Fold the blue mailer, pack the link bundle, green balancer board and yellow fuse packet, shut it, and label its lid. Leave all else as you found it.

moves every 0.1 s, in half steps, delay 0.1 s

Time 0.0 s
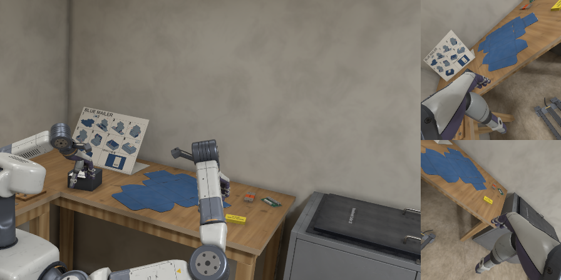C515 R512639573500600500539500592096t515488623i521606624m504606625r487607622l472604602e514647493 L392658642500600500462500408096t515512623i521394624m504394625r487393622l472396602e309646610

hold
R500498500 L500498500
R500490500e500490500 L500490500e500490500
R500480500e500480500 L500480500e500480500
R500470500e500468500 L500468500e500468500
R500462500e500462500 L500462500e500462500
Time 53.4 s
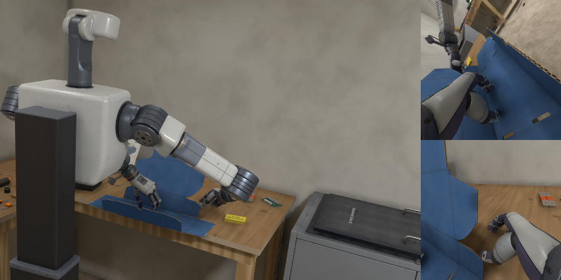C515 R506688681429568516522500597052t515514624i524581625m506581625r490540566l479540559e535623573 L452692674515595528408503538050t515485625i524421625m506421625r490460566l478461560e347619670

R473506437508534521500
R461508449508540521500t500502500i500499500m500499500
R447506469506540518500t500508499i500496500m500496499r500500499l500500499
R438506485506534515500t501514498i500493499m500493498r500500497l500500497
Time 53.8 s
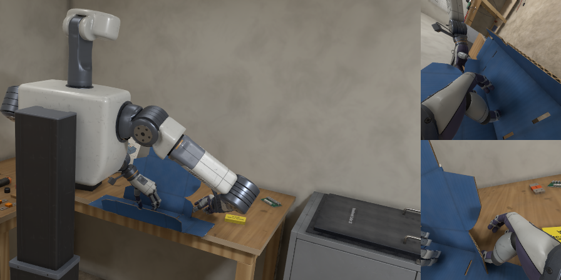C515 R500689670427558536544499590050t514516624i524581625m506581625r490540566l479540559e533626557 L452692674515595528408503538050t515485625i524421625m506421625r490460566l478461560e347619670

R438502504503522510500t502519497i499489499m500489498
R447504512t502513498r500500497l501500497
R467502515t500491502i500501501m500501502r500500499l501500500
R479504508t500488503i501501501m500502502r500500502l500500502
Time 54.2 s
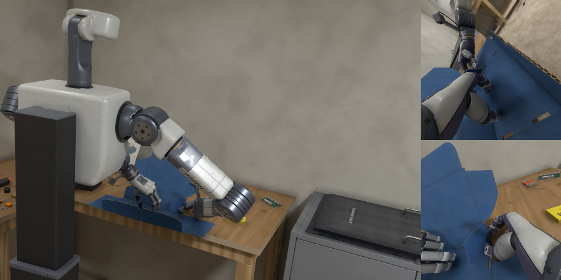C515 R489688670430553547555500583022t515533622i523571624m506570623r490540562l479540556e531629558 L452692674515595528408503538050t515485625i524421625m506421625r490460566l478461560e347619670

R488502503t500487503r500500502
R489502502t501498500i501500500r500500503l500499503
R489502502t501509498i500497499m500496499r500501501l500500501
R488502503t502516497i499494499m500494498r500500497l500500497
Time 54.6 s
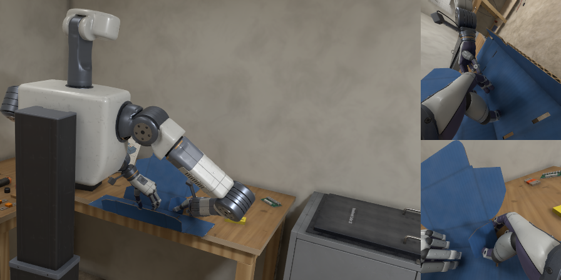C515 R486689671429553547555500583037t514521624i524573625m506572625r490540565l479539559e531629559 L452692674515595528408503538050t515485625i524421625m506421625r490460566l478461560e347619670

R488502503t502516497i499492499m500494498r500500497l501500497
R488502503t501510498i499493499m500496499r500500497l501501497e492510498
R488502503t500507498i499490498m500494498r500500497l501501498e494510497
R490502499t500506498i499490498m500493498l500500498e496506498
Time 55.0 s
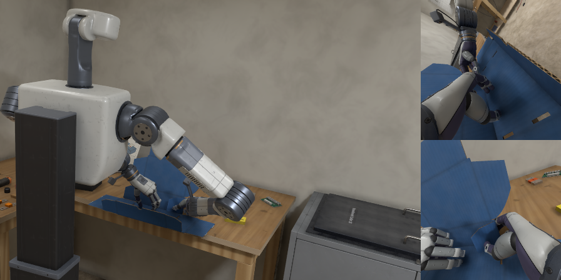C515 R483688671429553547555500583017t515536622i523568625m506567624r490540562l479540556e530630559 L452692674515595528408503538050t515485625i524421625m506421625r490460566l478461560e347619670

R501502495i500492498r500500497l500500498e500500493
R510504489500500500500t500503499i500497499m500496499r500500499e501498486 Li504486501
R520504486t500499500i500502500m500501500r500500501l500500501
R530502485499500498500t500498501i500504501m500502500
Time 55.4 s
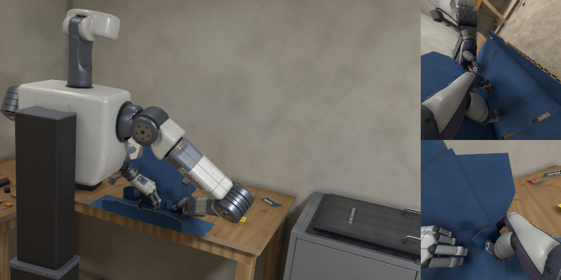C515 R482688670429553547555500583009t515539621i523562623m507564623r490540559l479540553e530630557 L452692674515595528408503538051t515485625i524420626m506421625r490460566l478461560e347619670

R549500481496500493500t500496501i500505501m500504500 Li504488500
R566494478492500486500t500496501i500505501m500503500
R580484470486500480500t500497500i500503500
R584476458483500475500m499500500
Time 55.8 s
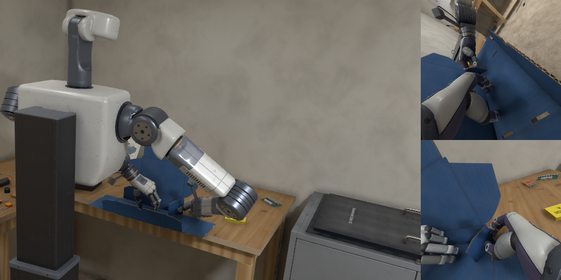C515 R492688665433559545555499583020t515534622i523569625m507569624r490540561l478540555e537620555 L452692673515595528408503538050t515485625i524420626m506421625r490460566l478461560e347619670

R569478439484500477500t500493501i500501500m500501501r500500502l500500502 Li504488500
R539486417487500482500t500491502i500502501m500502501r500501503l501499502
R504498396492500491500t500491502m500503501r500501503l501499503
R480504382495500496500r500500502e508436454
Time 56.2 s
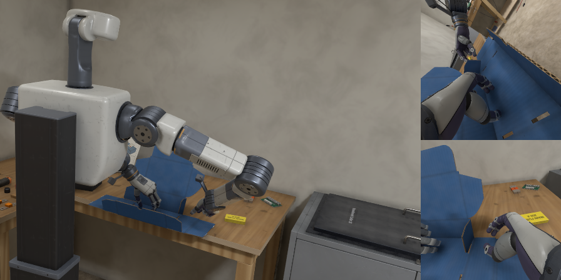C515 R503684651443572539555499583029t515527623i523571625m506570624r490540563l479539557e544601549 L452692673515595528408503538050t515485625i524420626m506421625r490460566l478461560e347619670

R467506376496500498500t500496501i501501500r500500502l500500502
R461508382499502498500
R454518390501506502500l500500501
R446526409503510505500t500496500i500504500m500504500 Li504489500
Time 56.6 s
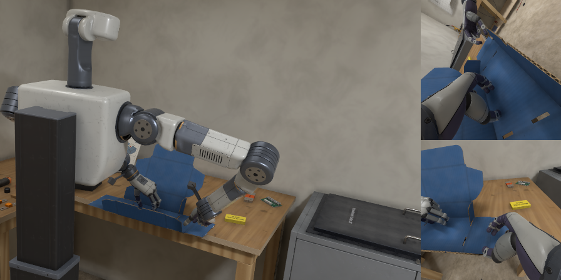C515 R496685626445574538557499582036t515522624i524572625m506572625r490540565l479539559e544591544 L452692674515595528408503538050t515485625i524420626m506421625r490460566l478461560e347619670

R438528441505508509500
R435524476505506509500t501495500i500505500m500505501
R459516513505500509500 Li504489500
R486508539502494508500t500496500i500503500m500504500r500500501
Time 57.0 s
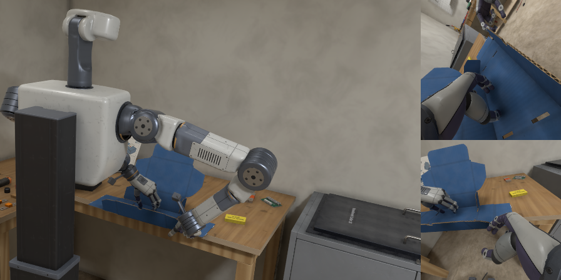C515 R484689616444570544561499579045t515517624i524577625m506577625r490540565l479539559e542600541 L452692673515595528408503538050t515485625i524420625m506421625r490460566l478461560e347620670

R510504557502486508500
R517502564504478507500t500497500i500504500m500503500 Li504490500
R513500566505468509500m500502500
R501498562504460507500t500503500i500499500m500499500
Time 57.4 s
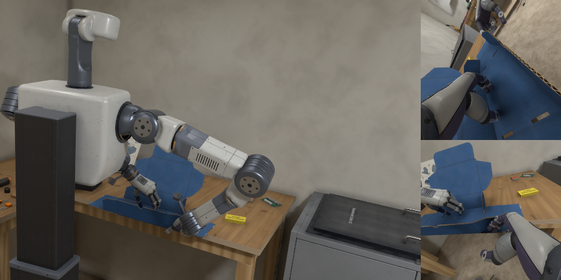C515 R484690626435566539552500586051t515514624i524579625m506580625r490540566l479539559e542603544 L452692674515595528408503538051t515486625i524420625m506421625r490460566l478461560e347620670

R490500550501460506500t500508500i500497500m500497500r500500499l500500499e503516533 Lt500500499
R482500541501464506500t501513499i500494500m500494499r500500497l500500498e508510549
R473502532500468504500t501512498i500495499m500494499l501500497 Li504490501
R463502528501474502500t500496500i500503500m500499500r500500501l500500501
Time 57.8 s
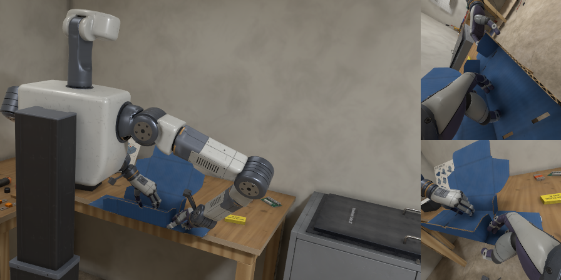C515 R481689635425562522528500596037t516523624i523574625m506576625r491540564l479539558e543606552 L452692673515595528408503538050t515485624i524420625m506421625r490460566l478461560e347620670

R463502524500482500500t499494501i500502501m500499501l500500502 Li504490501
R472500516500490500500i501503501
R484500512t500502500i500499500m500499500 Lt500500501
R489502509t501512498i500494499m500495499r499500498l500501499 Li504491501
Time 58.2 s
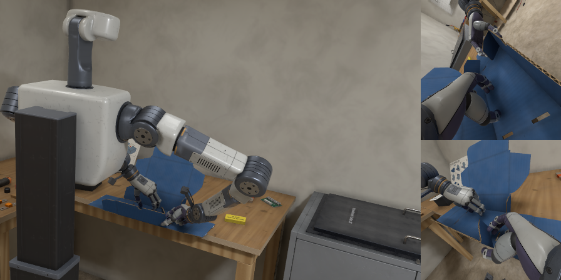C515 R475689638423562514517500599041t515519625i524575626m506575625r491540566l479539559e543608557 L452692674515595528408503538051t515486624i524420625m506421625r490460566l478461560e347620670

R491502508t501510498i500495499m500496499r500500497l501500498
R491502508t500507499r500500497l501500498
R490500511t500506499i500497499m500498499r500501498l500500498
R491500512t501507499i500497500m500498500r500501498
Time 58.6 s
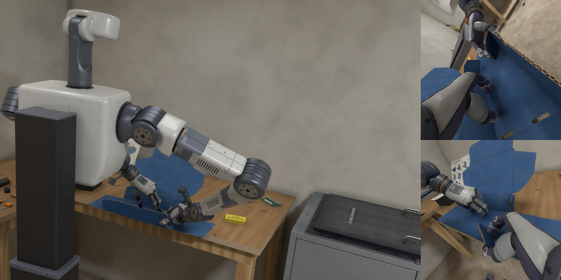C515 R473689639423562514517500599030t515526623i524571625m506571625r490540563l479539557e542610557 L452692673515595528408503538051t515486625i524421625m506421625r490460566l478461560e347620670

R490502511t502508499i500497500m500497500l500501499 Lt500500499
R490502511t502510498i500496500m500497500l500501499
R496500509t502511498i500496500m500496499r500500499
R510500508t502511497i499495499m500496499l500500499
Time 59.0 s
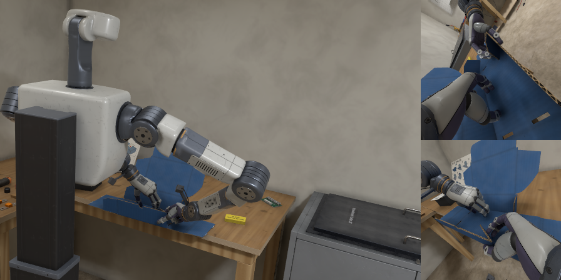C515 R470689641423562513517500599023t515529623i523567625m506567624r490541562l478540556e541612557 L452692673515595528408503538050t515486624i524421625m506421625r490460566l478461560e347620670

R517500506t502512497i499495499m500496499r500500499
Rt502513497i499494499m500496499r499500498l500500499 Li504491501
Rt501514496i500495499m500496499r499501498l500501498
Rt500510498m500498500r500501497
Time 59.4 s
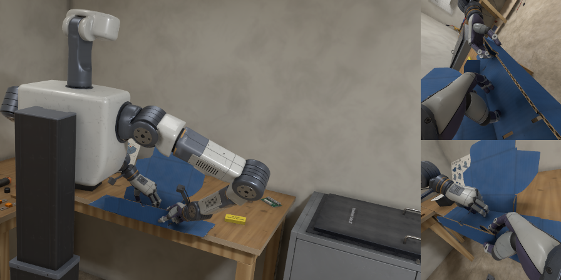C515 R471689641423562513517500599014t516534623i523563624m506562623r490541560l478540555e542611558 L452692674515595528408503538051t515486624i524420625m506421625r490460566l478461560e347620670

Rt499506499i500499500m500500501l501501498
R507500505t499503499m500501501l500500499
R518500503t500501499r500500501
R531498498499500498500t500501499m500499499l500500501
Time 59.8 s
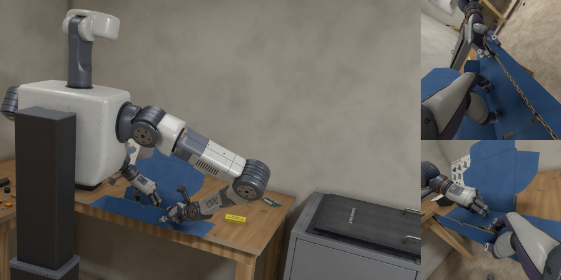C515 R472689641423562514517500599014t516533624i523563624m506561624r490542558l478541552e542610558 L452692674515595528408503538051t515486624i524420625m506421625r490460566l478461560e347620670

R549496485498504497500t500499499i500502500m500502499l500500501 Li504492501
R562490471497512495500t500498499i500505500m500504499
R573482455500522496500t499490500i500512501m500512501r500499502l500500502
R571476447499528498500t499486501i501511501m500512502r500500503l501498503 Lt500500501i504492501
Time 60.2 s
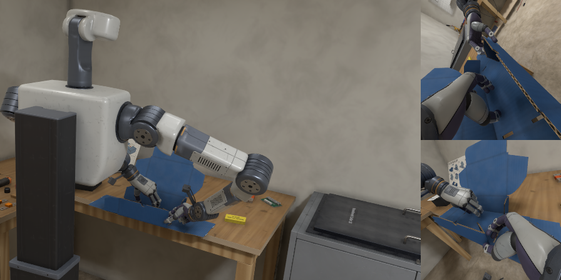C515 R481687637425564517522500598020t517530623i523566624m506564622r490542559l478541553e544602551 L452692673515595528408503538051t515486624i524420626m506421625r490460566l478461560e347620670

R549484462500522500500t499489501i501508501m500510502r500500503l500499503
R522494487i501504500r500500503
R504502502500502500500t500498500m500503501l500500502
R503504505r500500502
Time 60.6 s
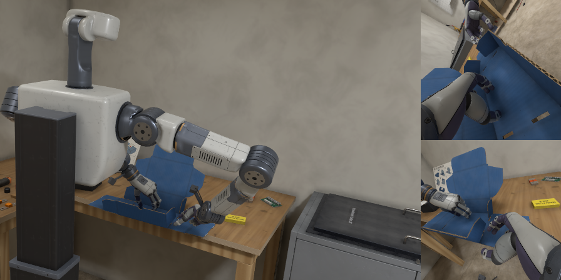C515 R489684631428564526534499594044t515517624i524576625m506576625r490542563l478540557e544596547 L452691673515595528408503538051t515486625i524420626m506421625r490460566l478461560e347620670

Ri500501500r500500502
Rl501500501
R502500503502498499500t500512500i500488500m500488500r500499502l501499502 L496520498t500502500i505490500m500498500
R502494508504496495500i500488500 L496510498502498508500
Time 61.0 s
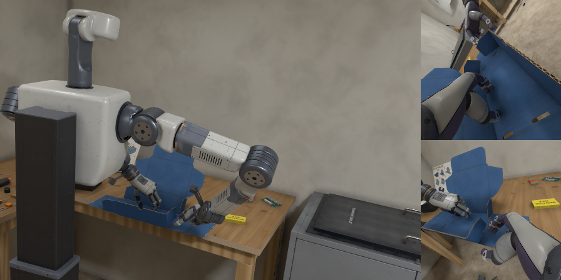C515 R489684631428565526533500594045t515517624i524577625m506577625r490541565l478540558e544596547 L452691673515595528408503538051t515486625i524421626m506420625r490460566l478461560e347620670

R503482517514488485500t500511500i500488500m500488500 L495496491i505490500
R503464529527476470500t500509500 L495482484501498506500
R501450537539466459500t500502500i500495500m500495500 L493468481i501496499
R498446540540462453500t500502500i500496500m500496500 L488460484498498501500i497505499
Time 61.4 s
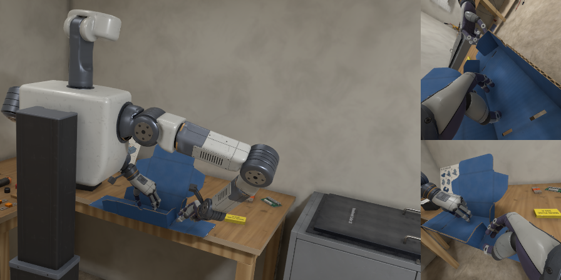C515 R490680635435571527521484596017t515531624i524563625m506563626r490541566l479539560e545594547 L451689672512595529407500537058t515488625i528411626m506419625r490460566l478461560e345619670

R493450543537460453500t499503500i500495500m500494500 L478460490494494497500t500497500i496499500m500501500
R489458544530460452500i500495500m500494500 L466462497487488494500t500501500i497504500m500499500
R483470538522464455500t500504500i500495500m500494500 L455468503483482491500i498505500
R479482528514474464500t500504500i500494500m500494500 L455474506482482492500
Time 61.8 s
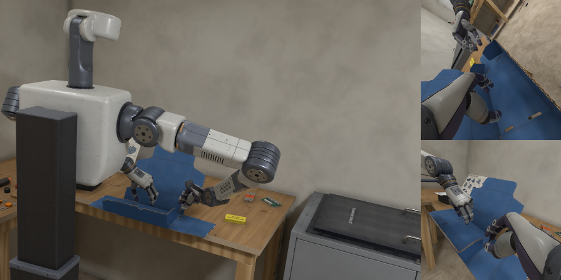C515 R489671644452583529485460590007t515534624i524557626m506556626r490541566l479539560e545593550 L446681670513596524405505531056t515487625i524414626m506419625r490460566l478461560e337617670

R480490521508480470500t500504500i500494500m500495500 L458480508483482491500e448486491
R481492518505482474500t500504500 L461482509483484491500e450486490
R482494520504484475500t500504500 L459484510482482492500e448488486
R479498519501486474500t500504500 L454484513481480491500
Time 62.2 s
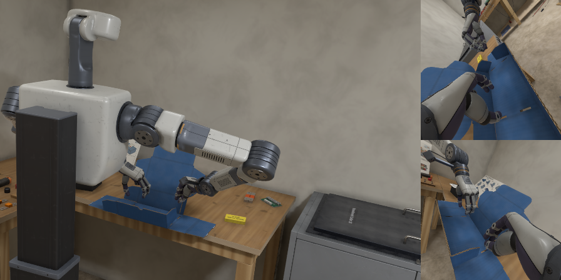C515 R486668648467590528464460584000t515539624i524551626m506551626r490541566l479539560e546593555 L438677671516598514403514519056t515488625i524418625m506418625r490460566l478461560e326615668

R475498521500486472500t500502499i499498499m500499499 L452486517480480489500
R476500519498486473500t501512495i498494497m499494496r500500498l500501498e503492549 L449486516478478490500
R473502518498484473500t502517493i497492496m499492495r500500497l501500497 L450486518477476488500
R466508522497482467500t501507498i499497499m500496498l501501497 L440486528469468486500
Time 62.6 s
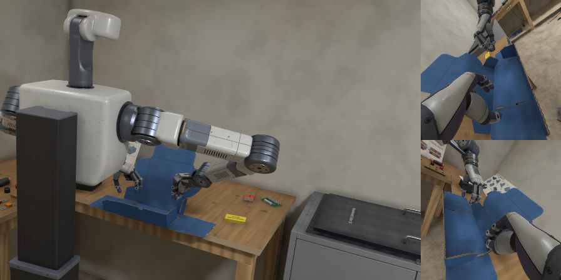C515 R482669652481595525450468580000t515542623i524549625m506549625r490541565l479539559e547591565 L429674673522597503402522501056t515488625i524418625m506418625r490460566l478461560e314612663

R459512529497478460500t501502500i500499500m500499500r500500497l501500497 L430488543458458483500t500497500i500503500m500503500
R454520532497480463500r500500497 L432492558453448483500t501494500l501500499
R453526530497482471500r500500497l500500498 L447502568454444485500t500498500l501500500
R460536526498486480500r500501498l500501499 L468512576455442487500t500492499i500505500m500504500r500500499l500500499
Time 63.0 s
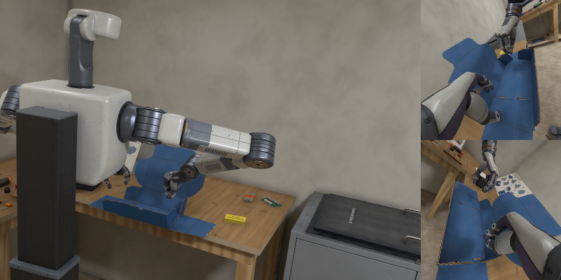C515 R474672657502597522433485573000t515541624i524550625m506550625r490541561l479539555e545594581 L416671682535592485410528465050t515485625i524420625m506420625r490460566l479461559e303610656

R466542522497488488500 L486520583456442489500t500501500i500501500m501500500r500500501l500500501e506506503
R468548521496492493500 L499526589456442491500t500502500i500499500m500499500r500500501e525506518
R468550521496494498500 L506530594455442494500e537506527
R471550517497494499500 L511534591460448495500e545510529
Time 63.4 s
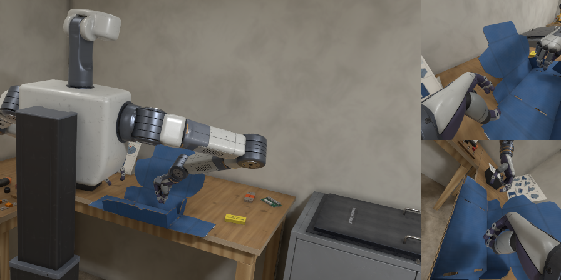C515 R468679661508598521427491568000t515541624i524550625m506550625r491541560l479540554e542598591 L414674696548584475431519430047t515484625i524422625m507421625r490460566l479461560e305611657

R474548515 L515534581466456497500
R484542509500498500500r499500500 L525534559478474499500
R493536504 L537534539491492501500
R498530501 L543534526499506503500
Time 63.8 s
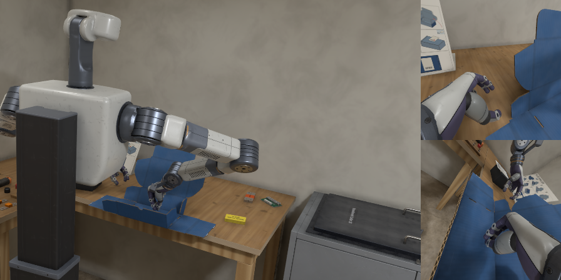C515 R463689664508598519425493566000t515541624i524550625m506550625r490541560l479540554e537606597 L419682712558576471455500411050t515485625i524421625m506421625r490460566l479461560e317616663

R500530500 L544534520502510503500
R499520498 L531522514
Rt501507497i499498499m500497498r500500501
R503518498497500499500t503519492i497492497m499491495
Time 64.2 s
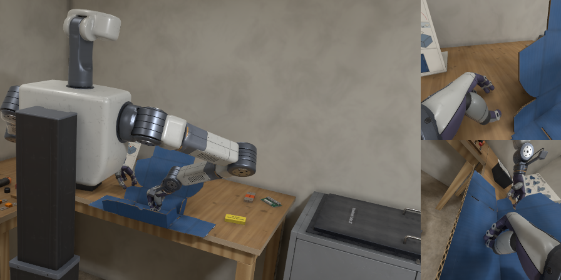C515 R462692664507598520425492566000t515541624i523548625m506550625r490541560l479540555e537608597 L426687715556577468451500413050t515485625i524421625m506421625r490460566l479461560e325621664

Rt505530484i496487493m499486491r500501499l500500499 L499502503
Rt505531484i496487493m499486491r500501497l500501498
hold
Rt505528485r500501497l500501498
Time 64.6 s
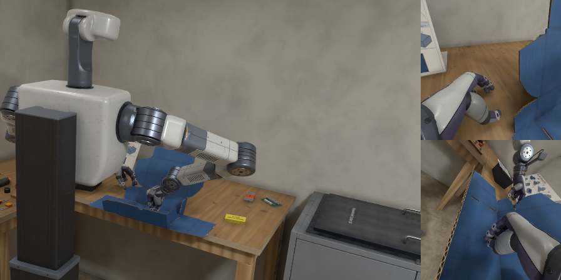C515 R462692665507598520425492566000t515545623i524547624m505548624r490542559l478541553e536608598 L425687715556577469451500413050t515485625i524421625m506421625r490460566l479461560e325621664

Ri495488494m499487492
Ri494489494r500501498l500500499 L501498502
Rl500500499 L502500503
Ri496487494
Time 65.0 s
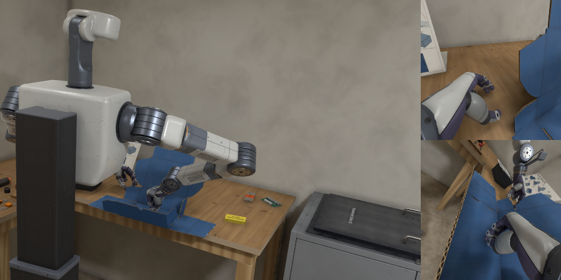C515 R462692665507598520425492566000t515547622i525546624m506548624r490543556l478541551e536608598 L426687715556577469451500413050t515485625i524421625m506421625r490460566l479461560e325621664

Rt503519490i495493497m499490494r500501498l500501498 L504502502
Rt502510495i498498499m499495497
Rt501502499i501501501m499499500r500501498l500501498
Rt500496500i502504502m499502501 L514504496498502497500t500502500i500499500m500499500
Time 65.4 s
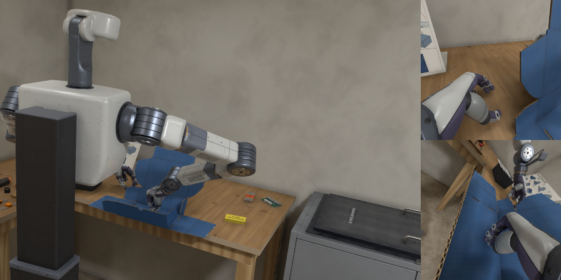C515 R462692664507598520425492566000t514547622i523546624m505549624r490544555l478542550e536608598 L426687716556577469451500413050t515485625i524421625m506421625r490460566l479461560e325621664

Rt500496500r500499502l501499502 L543508482494506490500
Rt500497500i502505502r500498504l501498504 L554512466491506484500t500501500
Rm500501501r500498505l501498504 L536510455491500484500
Rt499498500i503506502l501499503 L506508450491488484500t500501500i500499500m500499500e471512478
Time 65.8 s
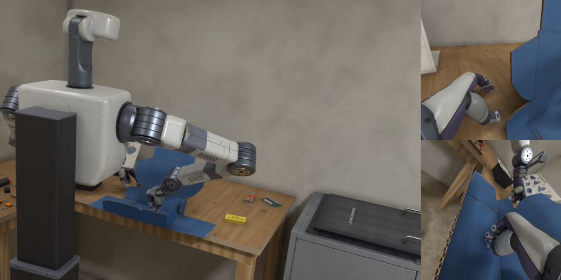C515 R462692664507598520425492566000t514544622i523545624m505549625r490543556l478541551e536608598 L432688712559572465448500414052t515487625i524420625m506420625r490460566l479461560e329626662

Rm499502501 L486506444490478483500e450492483
Rt499497500r500500501l500500501 L486502441491476480500t500502500i500498500m500498500e455464503
Rl500500501 L494500450493476483500m500499500e480440530
L499504463496476489500t501502500e501442537
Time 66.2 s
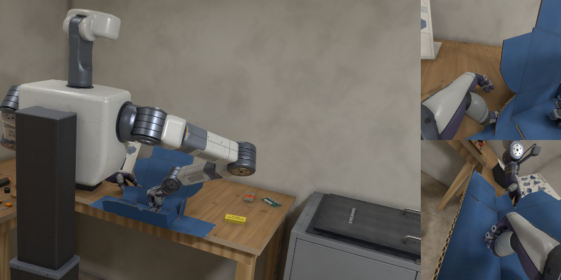C515 R462692664507598520425492566000t512542621i524544624m504551626r490542560l478540554e536608598 L432688700573561469461501408054t515487625i524419625m506418625r490460566l479461560e322621662

L502508468495476491500t501500500i500501500m500501500e508464525
L516506465495476491500t501497500i500502500m500502500r500500499l500500499e515490514
Rm501499500 L534504459497474490500t501488499i500506500m500506499r500500497l500500498e531506510
L545504462499480494500t502480497i499510499m500510498l501500497
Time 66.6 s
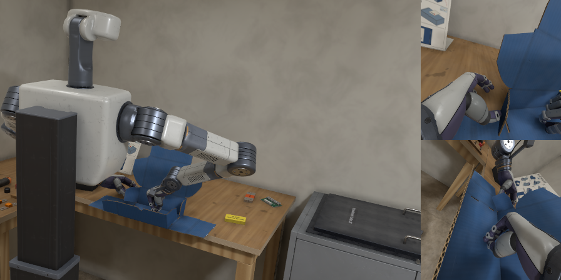C515 R462692664507598520425492566000t512542621i524544624m504552626r490542560l478540555e536608598 L433688694580556479475500403052t514485624i524419625m506419625r490460566l479461560e323616665

L547502470t503473494i499515498m500514497r500500497
L538502482t502485496i499510498m500509498r500500497l501499497
Rm500499499 L524500490t500512503i501497501m500498502r500500503l500500502
L517500493t499519504i501497501m500495503r500500502l500500502
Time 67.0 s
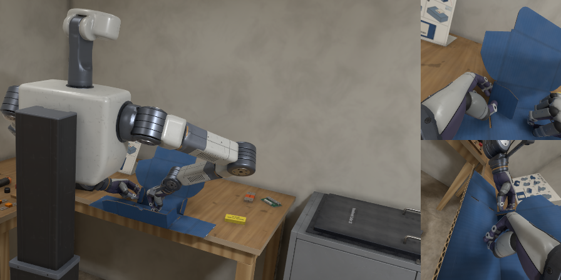C515 R462692664507598520425492566000t512542621i524544624m505551626r490542560l478540555e536608598 L440689688583553486484500401016t516462620i523431624m506433622r490460562l479460557e329618667

L514500492t499516504m500497502r500500503l500501503
Rm500498499 L514502492t500499500i500501500m500501500
L512502493t501488498i500504499m500504499r500500499l500500499
L512502493r500500497l500500498
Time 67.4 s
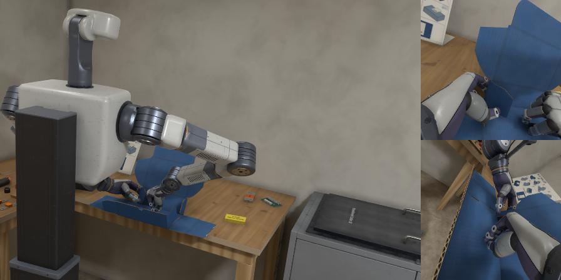C515 R462692664507598520425492566000t512541621i524544624m505551626r490542560l478540555e536607598 L443689686583553486483500401034t515477624i524428625m506429625r490460566l479461559e332619667

L512500493i500505499l501500497
Rt501500500 L511500491t500495499i499506499m500502499r500500497
L511500491t501496499i499507499m500503499r500500497l501500497
L505502493t501496499
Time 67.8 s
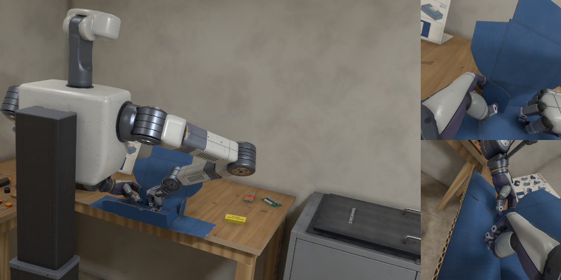C515 R462692664507598520425492566000t512542621i524544624m505551626r490542560l478540555e536607598 L445688684584553486484500401021t515468623i523431624m506432624r491460562l479461556e333619667

L495502496t501495499i500506499m500504499
L484502500t500498500i500502500m500501500
L477502504t500501500i500499500m499500500r500500501l500500501
L463500512500498504500t500504500i500496500m500498500
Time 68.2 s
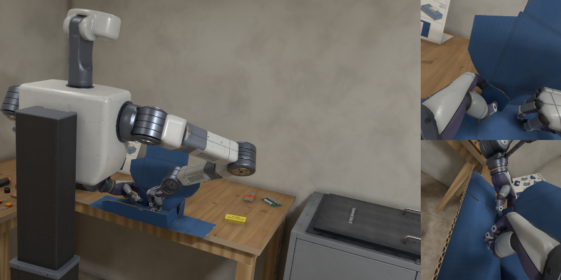C515 R462692664507598520425492566000t512542621i524545624m505551626r490542560l478540555e536607598 L444688684583553486483500401017t515465622i523434625m506433624r491460560l479461554e331619667

L449496520502498511500t500505501i500496500m500497500
L431488529504500519500t500503500
Rm501498499 L416478531503500526500m500500499
Rt501500501i502506502 L410476516503500529500t500504500m501500500r500500501l500500501
